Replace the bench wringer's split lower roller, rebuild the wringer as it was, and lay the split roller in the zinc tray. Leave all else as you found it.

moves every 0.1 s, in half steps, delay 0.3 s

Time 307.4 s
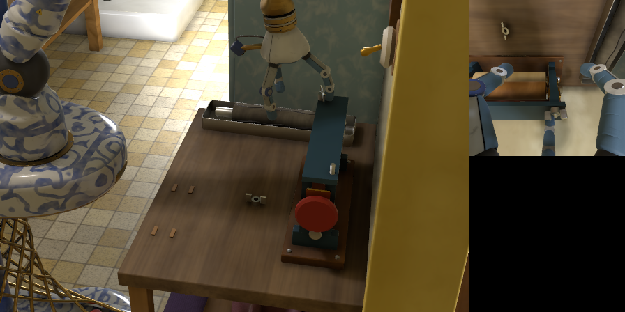C533 R525662556517599497565491575114t500437646i554531647m442540645e439569553

Rm509493502
Rm509496502
hold
Rm506500501
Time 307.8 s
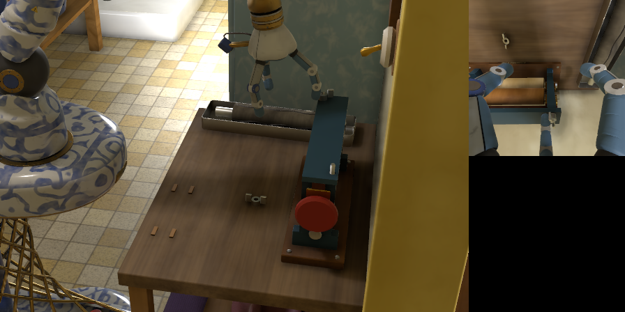C533 R520661559517599497566491575112t500437646i554531647m440531645e435567554

R501500511
R504500525m504502500
R512500532m504503500
R522500529m503504500
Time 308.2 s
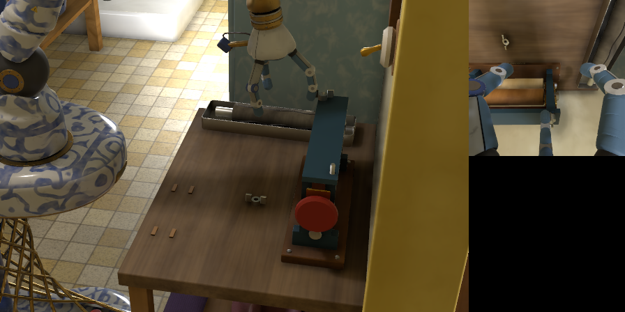C533 R519661559516599497566491575108t500437646i554531647m446527647e434567554

R531500516m502505500
R536500504m500506500
R533500490m498506499
R527500477m496505499
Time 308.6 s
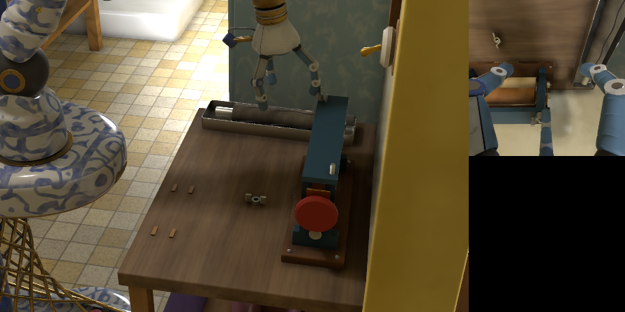C533 R523661565516599497566492575106t500437646i554531647m449528647e437568556

R515500468m494503499
R504500464m493503499
R491500464
R478500471
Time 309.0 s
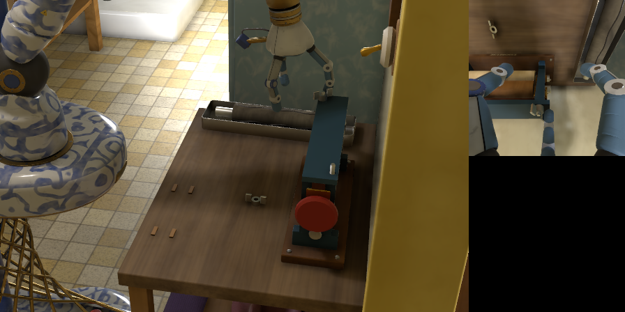C533 R529662563516599497566492575107t500437646i554531647m451533647e442571555

R469500480m494496500
R462498492m497493500
R463498507m501493501
R469500523m504492501
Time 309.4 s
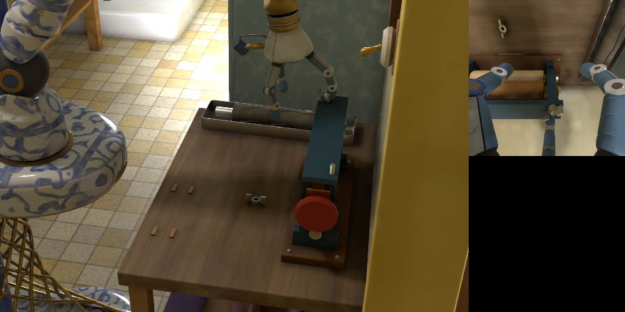C533 R527662557517599497565491575113t500437646i554531647m444540645e441570553

R482500531m506493501
R496500536m508494502
R508500534m508497501
R520500530m507498501
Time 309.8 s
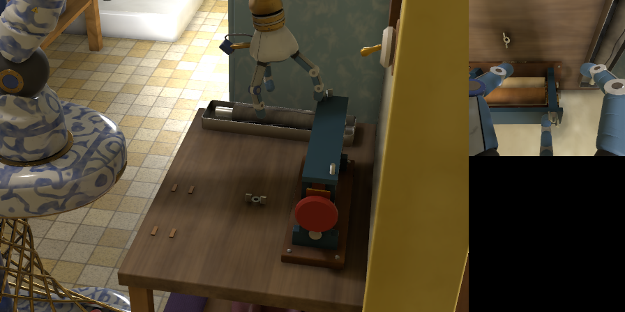C533 R520662559517599497566491575114t500437646i554531647m438532645e435567553

R529500517m505500501
R533500503m503502501
R527502495m500504500
Rm498506500
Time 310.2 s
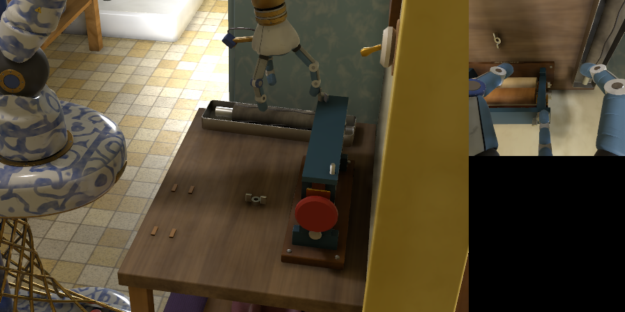C533 R522662565516599497566491575107t500437646i554531647m446524647e437568555

R505500497m496508499
Rm495508499
Rm494507499
R501500497m493506499
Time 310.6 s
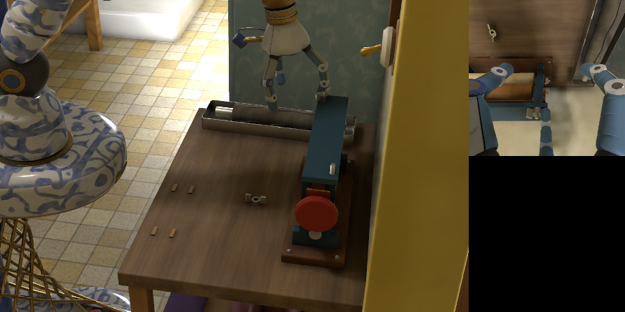C533 R527662565516599497566491575105t500437646i554531647m451527647e441570555

R504500495m493504499
R508500494m493503499
R508500494m493501499
R507500492
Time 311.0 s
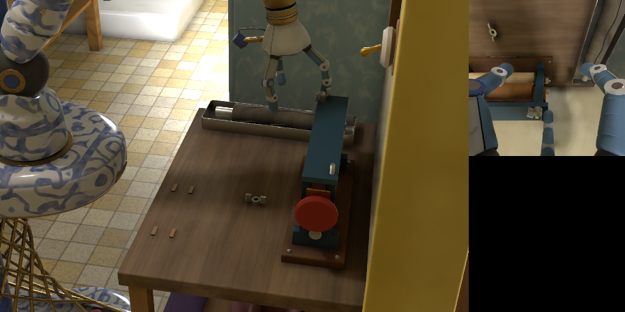C533 R527662565516599497566491575108t500437646i554531647m449533647e441570555

R504500491m494499499
R504500489
R504500489m496498499
R504500489
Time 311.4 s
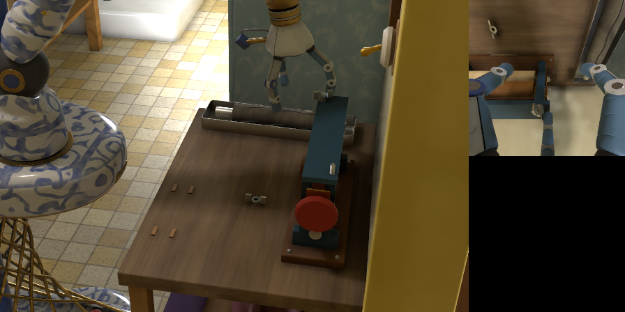C533 R528662563516599497565491575111t500437646i554531647m445535647e442571555

R502500490m497497500
R502498490
R499498489m497497500
R499500489m497496500
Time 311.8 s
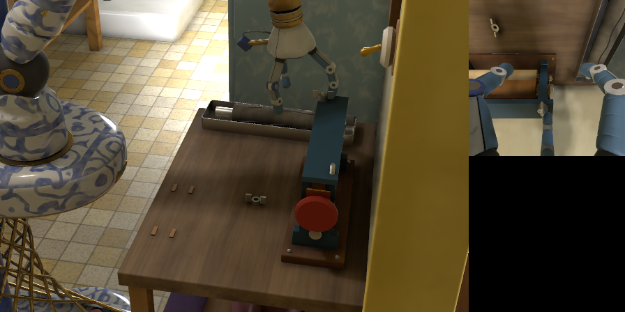C533 R529662561516599497565491575111t500437646i554531647m445534646e443571554

R496500488
R496500488m497495500
R495500487
R494500488m497494500
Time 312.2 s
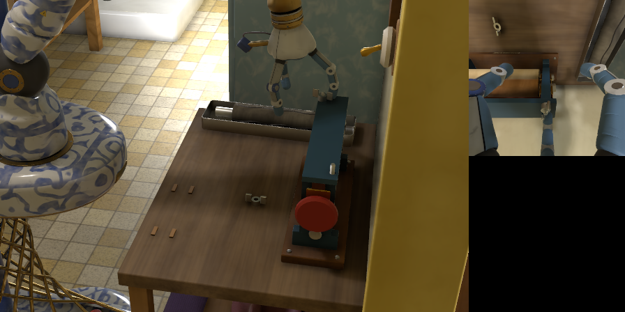C533 R529662560516599497565491575111t500437646i554531647m445534646e442571554

R499500498500500500500m497493500
Rm498492500
R503500501500502500500m499493500
hold
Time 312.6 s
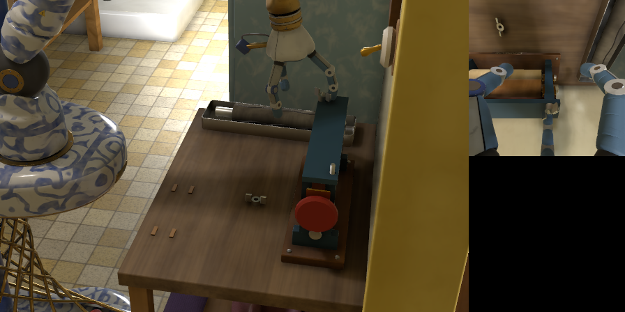C533 R528662558517599497565491576111t500437646i554531647m444534646e442571553

Rm501495500
hold
Rm502496500
hold
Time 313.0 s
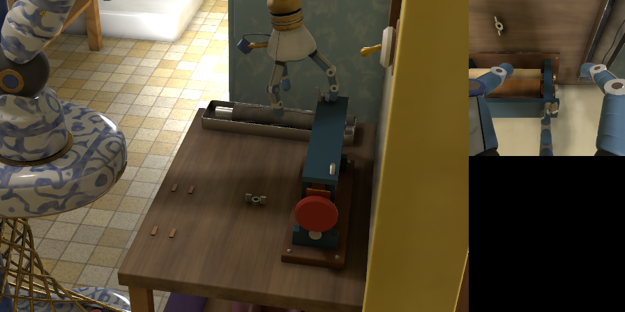C533 R529662559517599497565491576111t500437646i554531647m443530646e442571553

Rm503497501
hold
R497498499500502500500m503498501
R500494509
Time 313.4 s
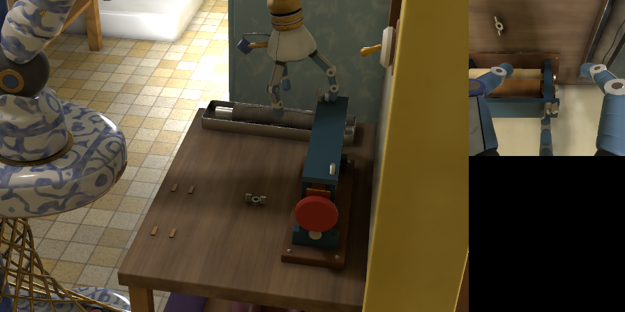C533 R529662559517599497565491576110t500437646i554531647m443530646e442571553

R503488519498504501500m504498500
R499474512498506501500m504498500
R494460496500506500500t500502500i500500499m502500500
R487468484503510501500t500507500i495497499m499502500
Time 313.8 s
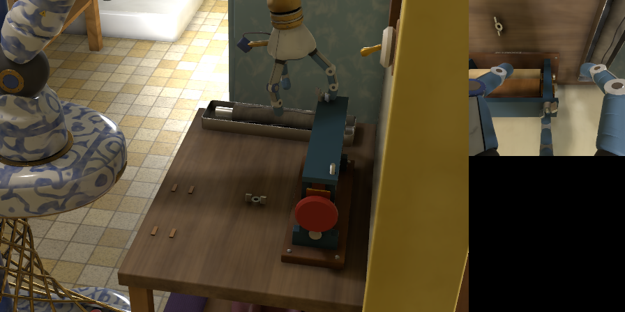C533 R529661560516599497566492575110t500437646i554531647m445530647e442571553

R482486478503518501500t500512500i490495500m498503500
R480498474503522501500i489494500
R476500470503522501500t500507500i489494500
R474504466504522503500t500504500i490494500
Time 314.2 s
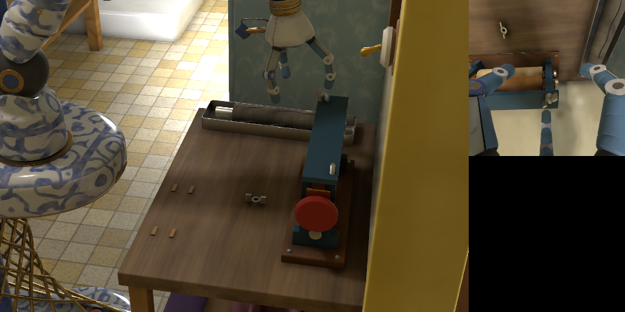C533 R527655559516599496571492570103t500441646i552530646m447530647e440570554

R474510466504522503500t500504500i490494500
R475516468504522503500t500504500i490494500
R475524468502522504500t500508500i490494500
R479526472501522502500t500511500i490494500
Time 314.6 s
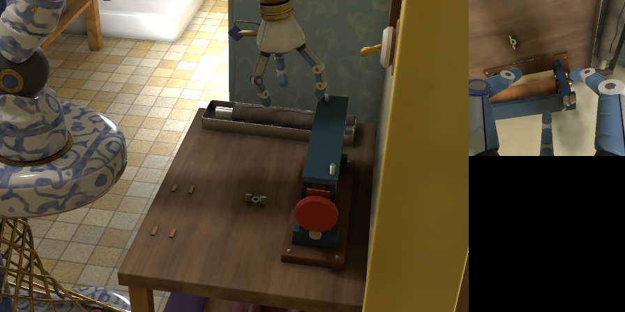C533 R522656552514599496581491557089t500451646i539522647m445531647e436567553

R486522480503522501500t500511500i490494500
R487520484503522501500t500512500i490495500
R487524484504524503500t500512500i495498500
R488526486504522503500t500512500i496498500
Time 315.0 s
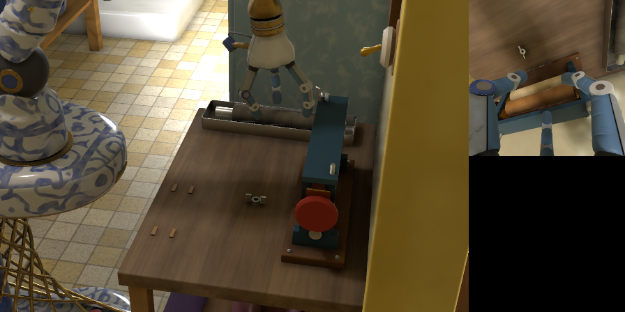C533 R517660546512599495590491543073t500461646i527516647m445531647e434567551

R488526486503522501500t500503499i494496498m508496500
R487530484501522502500t500501500i499499500m501500500
R487532484503522501500t500503500m504497500
R488534486504522503500t500503501m506496500
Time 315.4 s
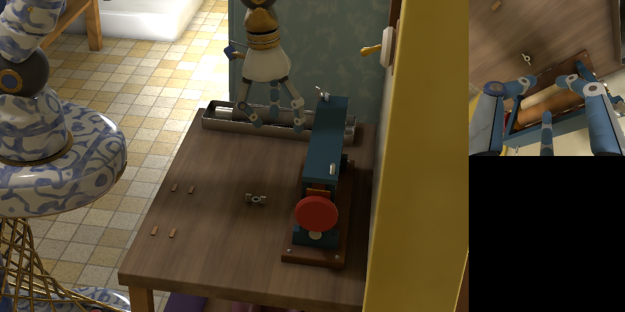C533 R515666543510599496596491527058t500475646i520512647m446531647e435567551

R487534484504522503500t500503500i501500500m510494499
R487534484503522501500t500501500m510494500
R487536484503522501500m510494500
R488536486503524501500m511494500
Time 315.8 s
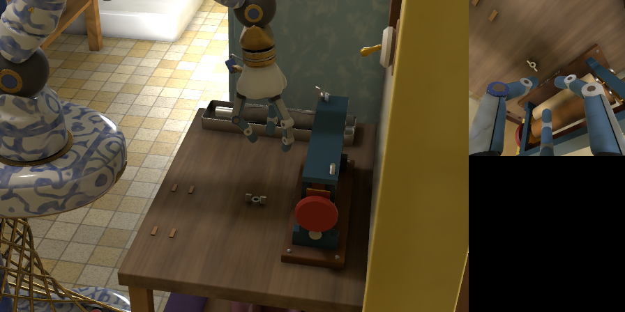C533 R512673540508600496599493510051t500477647i519511647m452527647e437568550

R488536486503524501500m510494500
R487536484503522501500m510494500
R487536484504522503500m510494500
R491530487504522503500m510494500
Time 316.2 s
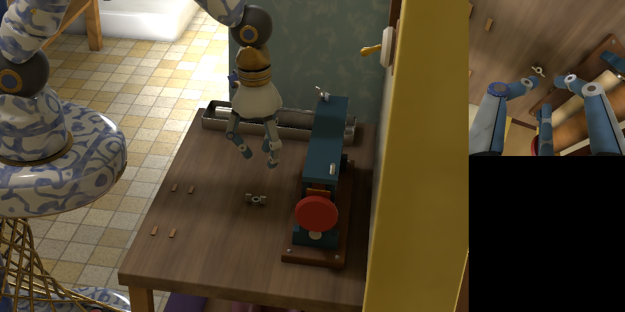C533 R509680536506600497600493493041t500478646i519511646m465520647e439569549

R493522490501520502500t500503499i497498499m504498499
R494528492500514500500t500512495i485492493m512493494
R495540494t500500501i500501500m503499500
R495534496t500496502m502499502
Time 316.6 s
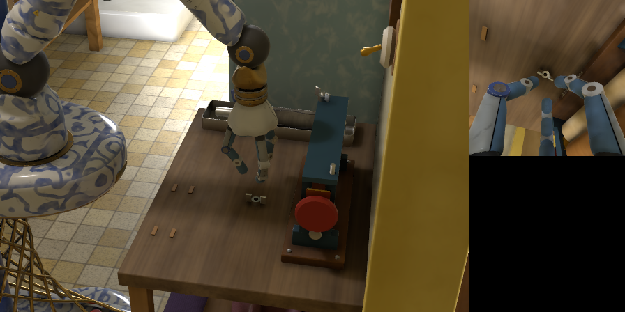C533 R507688533504600498597495477032t500478646i519511646m476514647e443572548

Rm499501503
R500502500500500500500i504502502
hold
R500500500
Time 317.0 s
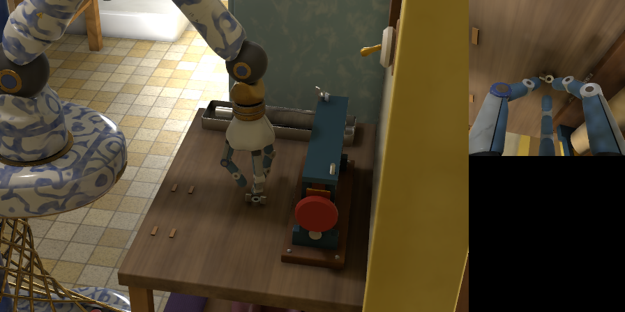C533 R506694532504600498596495473026t500479647i517510645m480511646e446574548

R489508501
R479520502502498499500
R481526503
R492526502
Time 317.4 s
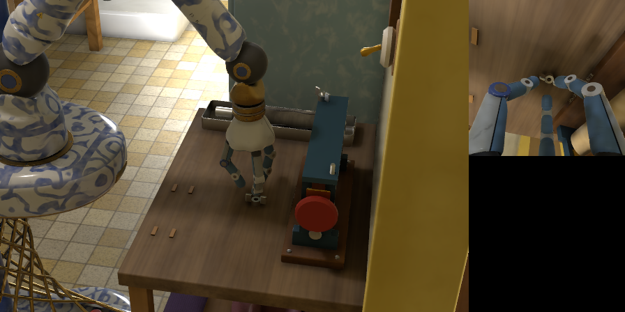C533 R506694532504600498596495473028t500478647i519511647m481511647e446574548

R498524501
R500518500
R500512500
hold
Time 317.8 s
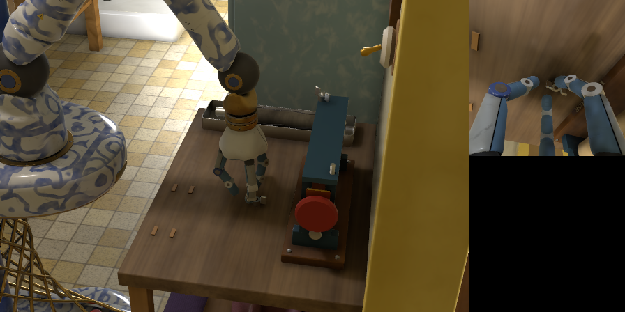C533 R503700533505600499596495473028t500478647i519511647m481511647e447575547

hold
Rt500503500i498499500m501499500
Rt500506500i495497500m504497500
hold
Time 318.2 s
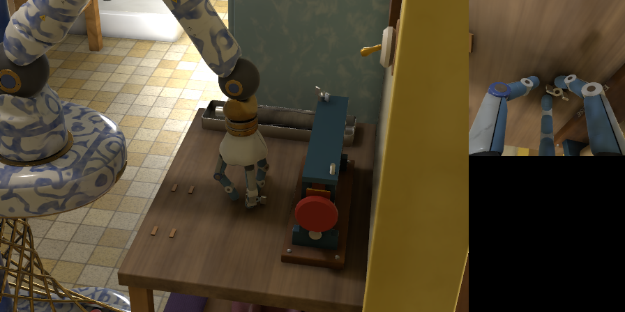C533 R503702533505600499596495473028t500478647i519511647m481511647e449576546

Rt500506500i495497500m504498500
Rt500506500i495497500m505498500
Rt500506500i495497500m505498500
Rt500506500i495497500m505497500
Rt500506500i495497500m505497500
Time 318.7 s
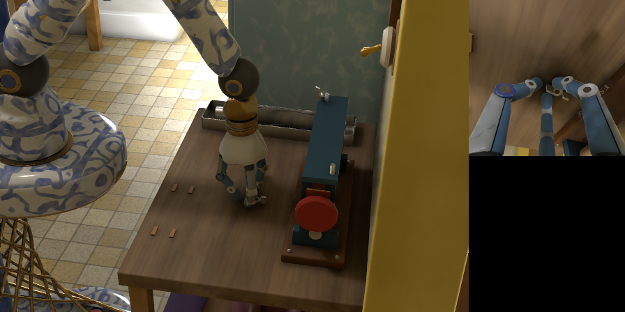C533 R503702533505600499596495473018t500484647i515509647m484509647e449576546

Rt500506500i495497500m505497500
Rt500501499m503498499
Rt500504497i494497496m505497496
Rt500507495i490495493m509495494
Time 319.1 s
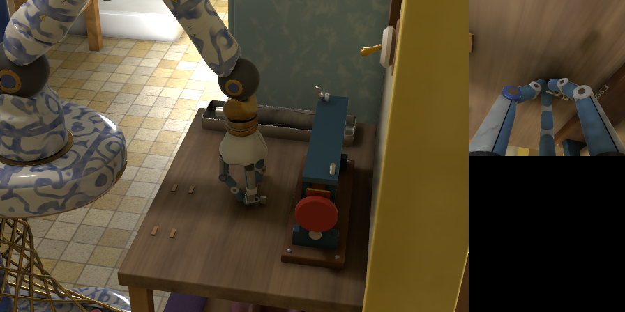C533 R503702533505600499596495473005t500492647i509505647m490506647e449576546

hold
hold
R500488500t500506497
R500474500i492496495
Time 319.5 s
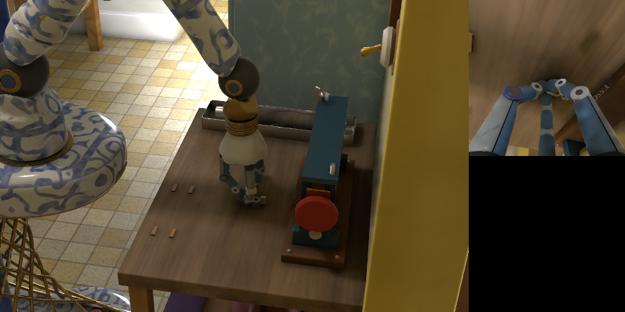C533 R503702533505600499596495473001t500493646i508504647m491505646e449576546

R500460500
R501448497
R508430489
R516412478
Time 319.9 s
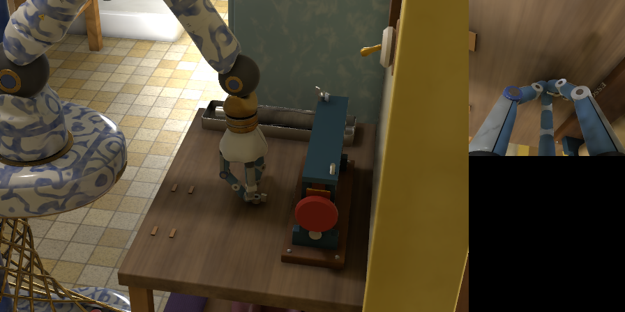C533 R503699533505600499596495473001t500494646i508504647m491505646e447575547

R526408467500498500500
R533408459500496500500
R535410455499496498500
R537410454
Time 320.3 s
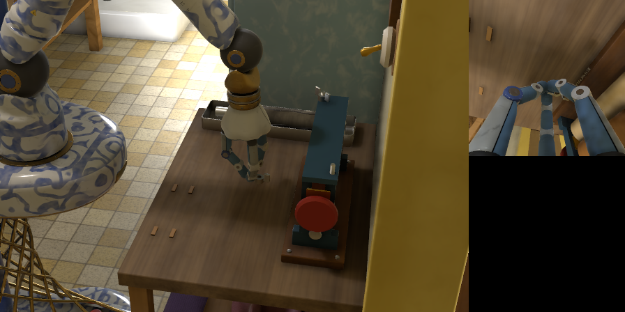C533 R504685530505600499596495473001t500494646i508504646m491505646e440570547

R540414451499498498500
R544422446499496498500
R551436438
R559452430499496498500
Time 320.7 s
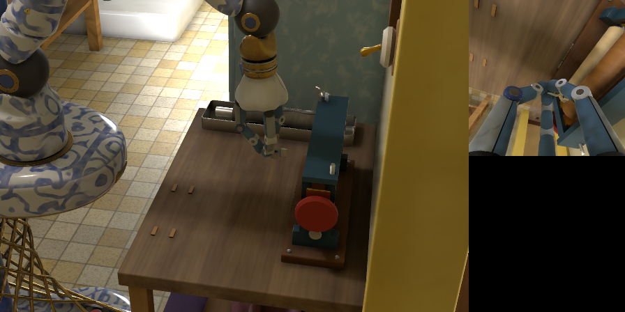C533 R512665521506600499597494476001t500494646i508504646m491505646e437569545

R562476424
R562494424499498498500
R548514440
R532524461501498497500t500505498i491496495m510496495
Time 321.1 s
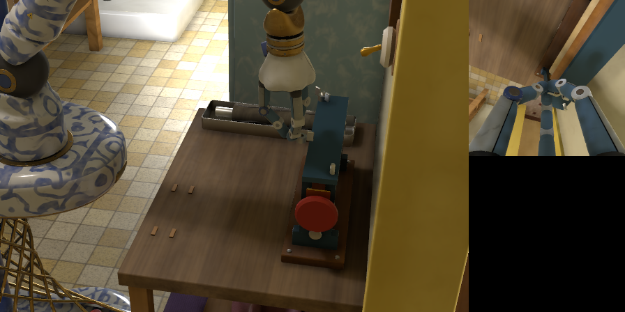C533 R522651508507600499597493478001t500494646i508504646m491505646e444573539

R514516484
R504506495499500498500
R500500500
R500500500
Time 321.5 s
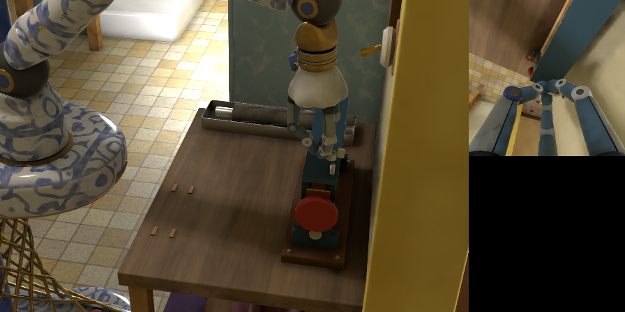C533 R533652496507600499598493480001t500494646i508504646m491505646e454584531

hold
R499502503499500498500
R496504505
R495506503
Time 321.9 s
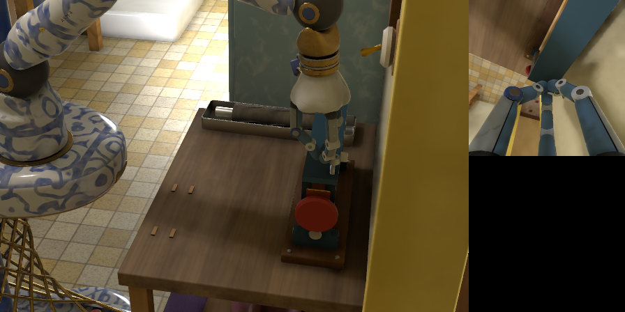C533 R533653495508600499598492480001t500494646i508504646m491505646e455585531

R500510500
R500512500
R500512500
R500510500i491497496
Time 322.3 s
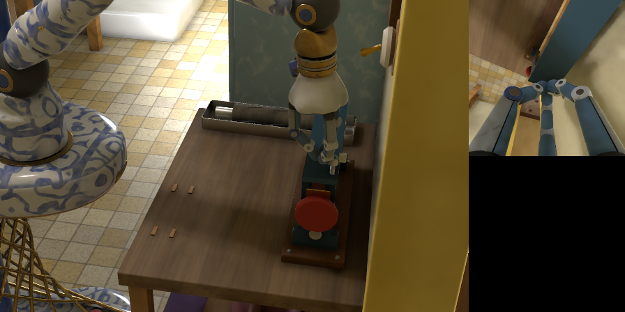C533 R533654496509600499598491480001t500494646i508504646m491505646e454584531

R500510500
hold
hold
hold
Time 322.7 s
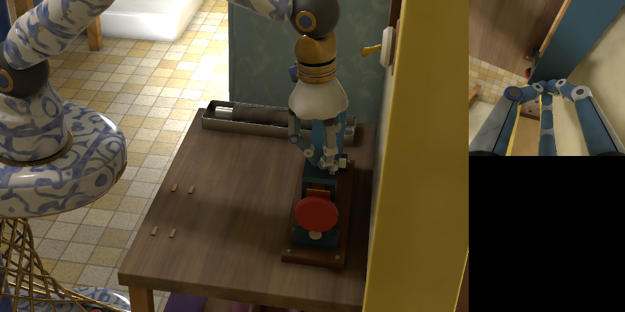C533 R533657495509600499598491480001t500494646i508504647m491505646e454584531

R500500500t500503498i493498496m507497496
Rt500501500i497499499m503499499
Rt500499500i501500500m499500500
Rt500499500i501501500m499501500
Rt500498500i502501500m499501500
Rt500497500i502502500m498501500
Rt500493500i505503500m495503500
Rt500491500i506504500m493504500
Ri505503500m496503500
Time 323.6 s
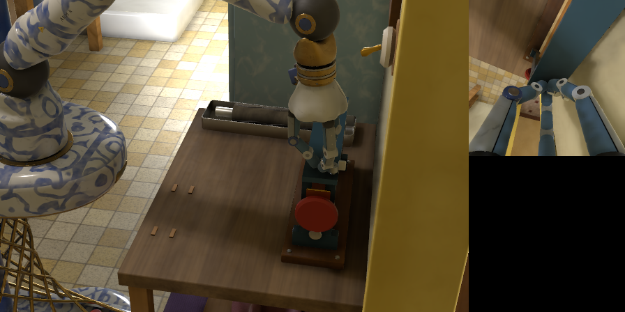C533 R533657495509600499598491480004t500492647i509505647m489506647e454584531

Rm499501500
R498496501
R495480503500498500500
R492464506500492500500t500497500i502501500m498501500
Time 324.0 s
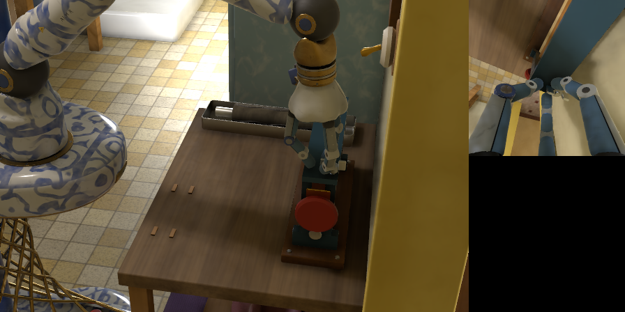C533 R533658495509600499598491480018t500484647i515509647m484509647e454584531

R494470505497480499500t500492500i507504500m493504500
R496486505495468498500t500487500i511506500m489506500
R493498504495464498500t500483500i515508500m485508500
R491498505495462498500t500482500i516509500m484509500
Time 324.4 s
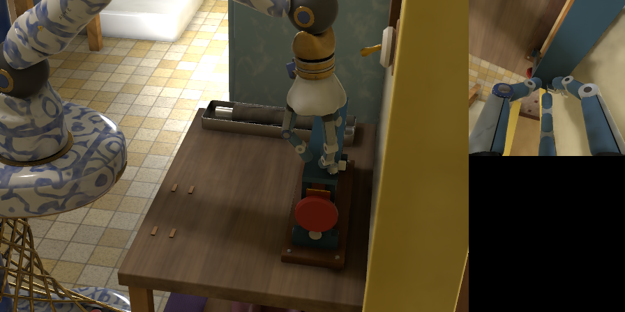C533 R532654496509600499598491482021t500482647i516509647m484509647e453583532

R492498506495462498500t500482500i516510500m483510500
R492498506495464498500t500482500i516510500m484510500
R492498506493464499500t500482500i517510500m484510500
R489498505493462499500t500485500i515508500m486508500
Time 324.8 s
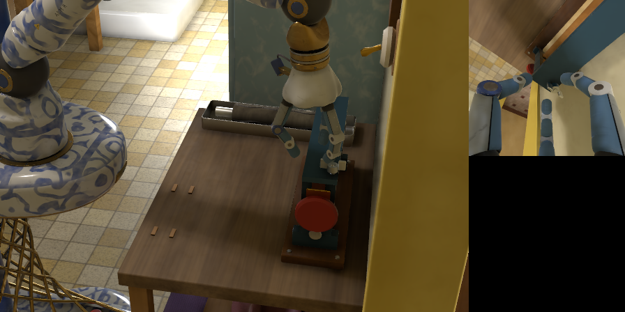C533 R530652497510599498599490508055t500464647i530517647m470517647e450580532

R490500507495462498500i510505499
R490500507495464498500
R494498505495464498500
R495498503495462498500
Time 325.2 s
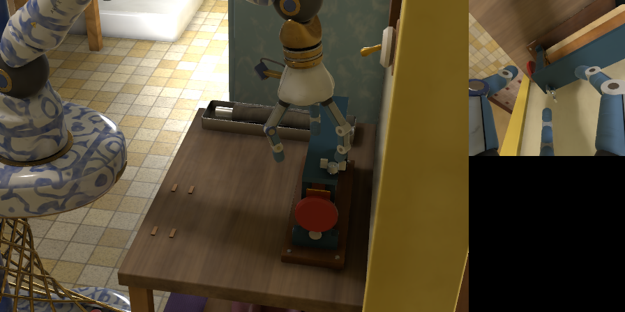C533 R529652498512599496593490535099t500442647i550529647m451529647e446577533

R495500503495462498500
R495502503496466500500
R492508506496474500500
R488516508497484499500
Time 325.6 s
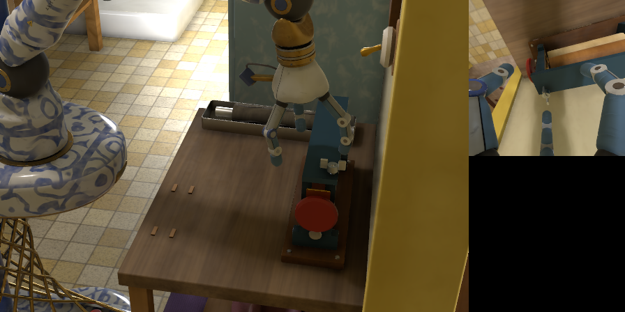C533 R527652500515599496580490560109t500438647i555531647m446531647e443575532

hold
R496504502
hold
hold
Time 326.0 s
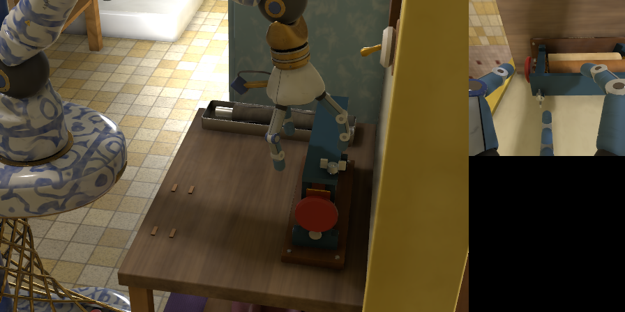C533 R526654501516599496566492574109t500438647i555531646m446531647e441574532

R500516500
R500532500
R500534500
R500528500
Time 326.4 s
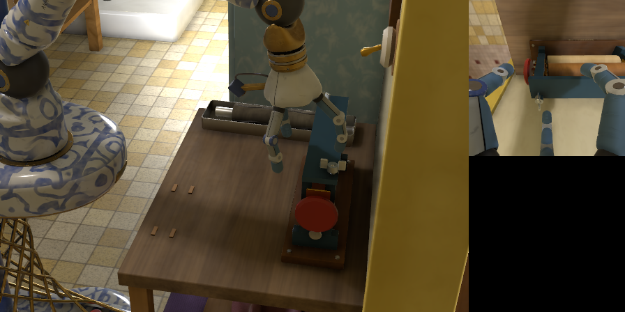C533 R525654501516599497566492575109t500438647i555531646m446531647e441573532

R504516495
R509506491
R510500484
R505498479
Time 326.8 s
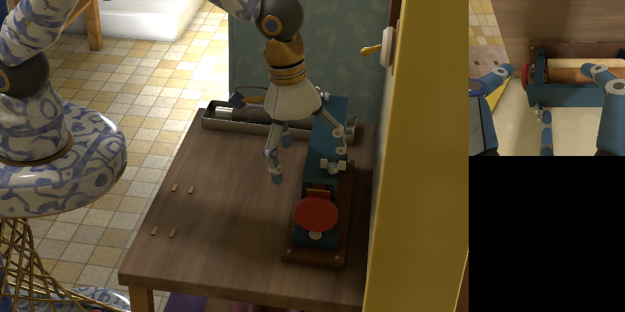C533 R525661501516599497566492575109t500438647i555531646m446531647e442574531

R499500476
R495500473m498499500
R484500472
R472500476m496497499
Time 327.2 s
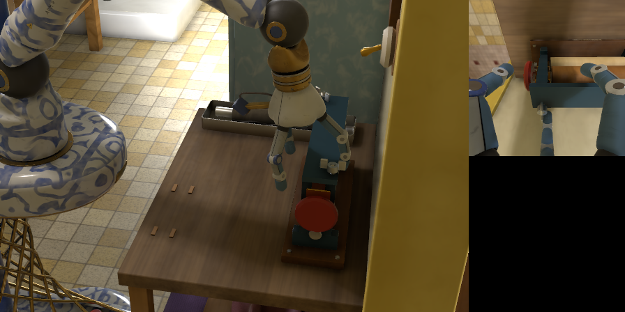C533 R527661498516599497566492575109t500438647i555531646m447532647e444576530

R465498489m498495500
R463498503
R469498518m502494500
R478500527m504495501
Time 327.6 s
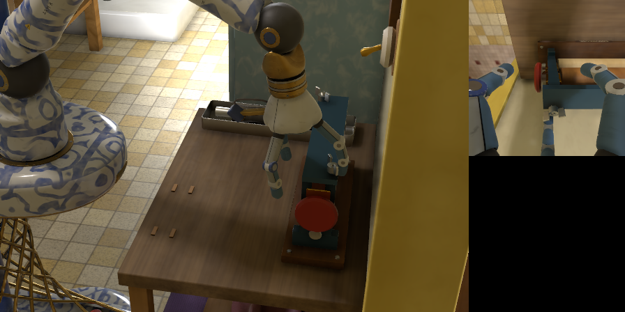C533 R524662493516599497566491575111t500438647i555531646m444535646e442576528

R490500534m506497501
R503500537m507498501
R516498532m506499501
R528500524m505500500
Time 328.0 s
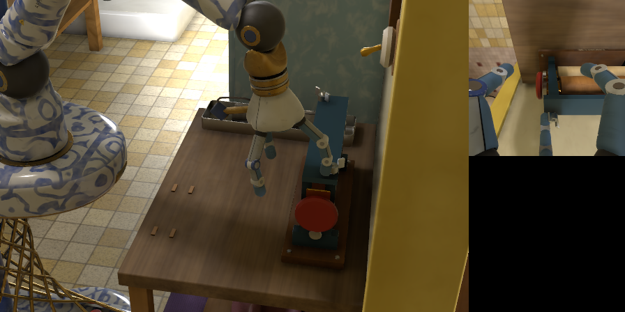C533 R518661496517599497566491574112t500438647i555531646m440530646e437572530

R535502511m503502500
R537502497m501504500
R532502484500498500500m499506500
R526500471m497508500
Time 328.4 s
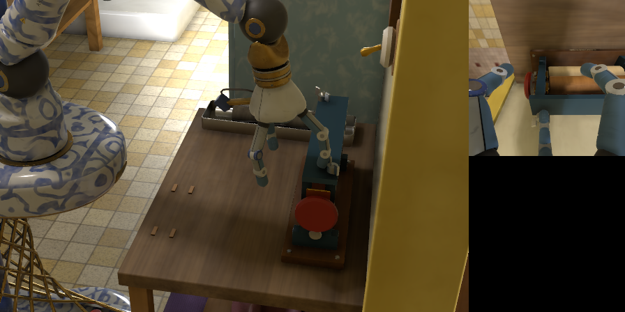C533 R520661502516599497567492574107t500438647i555531646m446524647e438572532

R511500465m494507499
R497500463m493505499
R484500468m493502499
R473500473m494501500
